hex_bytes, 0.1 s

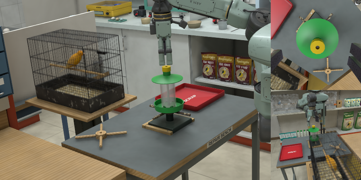R 70 445 1577, 0 100 1, -3 1 -100, 120. Base. Camera 701, -3 33 94, 100 9 0

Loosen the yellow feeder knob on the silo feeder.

80380D8468018007F1556800800800
